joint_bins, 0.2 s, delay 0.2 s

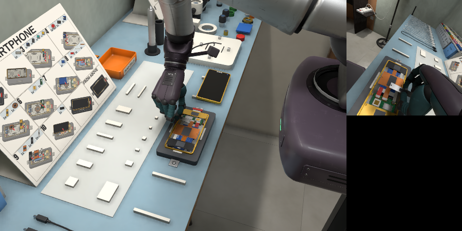R joints 1 76 -40 93 -106 -79 19, 411 -110 39, -17 2 -99, 10 99 1, 3, tips 17 34 106, 18 59 108, 7 45 64, -10 42 58, -22 41 52. Torso joints 855. Camera 189 556 674, 25 -71 -66, -94 -34 1

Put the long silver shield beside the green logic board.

130 132 129 126 129 130 125 1 128 128 128 128 128 128 128 128 128 128 128 128 128 128 128 128
